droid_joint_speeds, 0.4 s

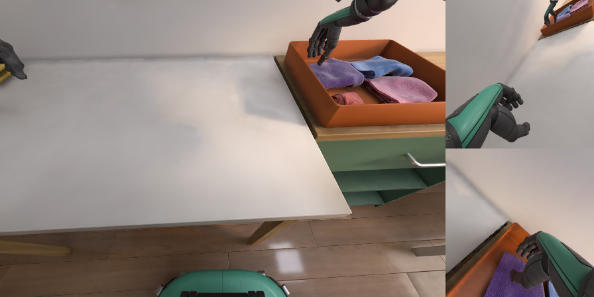R joints 123 41 -97 57 94 -57 5, 775 -297 855, 2 1 -100, 98 19 2, 35, tips 15 22 124, 21 72 125, 4 72 125, -13 73 121, -27 75 109. L joints 15 79 37 106 103 -79 -18, 516 403 927, 12 -9 -99, -84 52 -15, 40, tips 15 -20 124, 21 -74 125, 4 -74 125, -13 -75 122, -28 -77 109. Torso joints 80. Base. Head 0 32. Camera 246 0 1086, 59 0 -81, 0 -100 0

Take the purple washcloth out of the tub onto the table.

[-0.05, -0.04, 0.05, -0.10, 0.08, -0.02, -0.19, 0.63, 0.000, 0.000, 0.000, 0.000, 0.000, 0.000, 0.000, 0.000, 0.000, 0.000, 0.000, 0.000, 0.000, 0.000, 0.000, 0.00, 0.00, 0.00, 0.00, 0.00, 0.00, 0.00, 0.58, 0.000, 0.000, 0.000, 0.000, 0.000, 0.000, 0.000, 0.000, 0.000, 0.000, 0.000, 0.000, 0.000, 0.000, 0.000, 0.000, 0.000, 0.000, 0.000, 0.00, 0.00]
